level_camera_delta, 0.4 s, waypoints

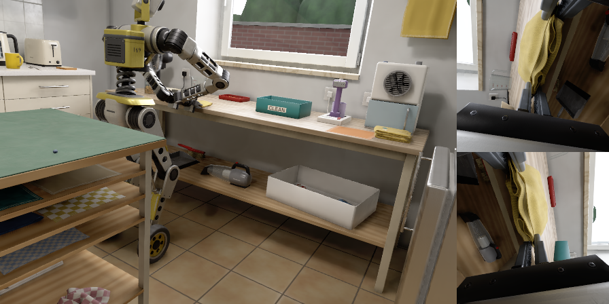R -146 329 2086, 51 31 80, 16 -95 26, 8. L -250 328 2151, 51 31 80, -17 95 -26, 7. Base. Camera 1121, 2 28 96, 100 -8 0

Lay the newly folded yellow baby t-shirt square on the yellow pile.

R503475506487500508495 L503476505487500508498 B500500500
